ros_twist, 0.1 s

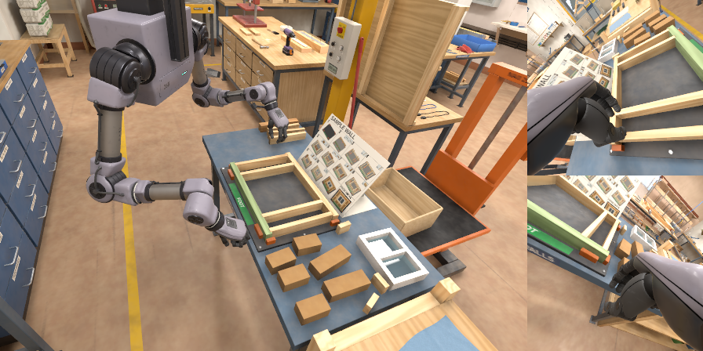R 399 -291 91, 0 0 -100, 87 50 0, 26, tips 15 26 125, 22 67 125, 5 67 125, -11 40 66, -27 38 59. L 400 289 161, 0 0 -100, -87 50 0, 28, tips 15 -25 124, 22 -68 125, 5 -68 125, -11 -40 66, -27 -37 59. Base. Camera 600 -869 894, -16 76 -64, 96 26 8

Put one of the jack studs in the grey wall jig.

right_twist: {linear: {x: 0.000, y: 0.000, z: 0.000}, angular: {x: 0.00, y: 0.00, z: 0.00}}
right_gripper: {position: 0.026}
right_thumb: {thumb_x: 0.000, thumb_y: 0.000, thumb_z: 0.000}
right_index: {index_x: 0.000, index_y: 0.000, index_z: 0.000}
right_middle: {middle_x: 0.000, middle_y: 0.000, middle_z: 0.000}
right_ring: {ring_x: 0.000, ring_y: 0.000, ring_z: 0.000}
right_little: {little_x: 0.000, little_y: 0.000, little_z: 0.000}
left_twist: {linear: {x: 0.000, y: 0.000, z: 0.000}, angular: {x: 0.00, y: 0.00, z: 0.00}}
left_gripper: {position: 0.028}
left_thumb: {thumb_x: 0.000, thumb_y: 0.000, thumb_z: 0.000}
left_index: {index_x: 0.000, index_y: 0.000, index_z: 0.000}
left_middle: {middle_x: 0.000, middle_y: 0.000, middle_z: 0.000}
left_ring: {ring_x: 0.000, ring_y: 0.000, ring_z: 0.000}
left_little: {little_x: 0.000, little_y: 0.000, little_z: 0.000}
cmd_vel: {linear: {x: 0.053, y: 0.105}, angular: {z: 0.59}}
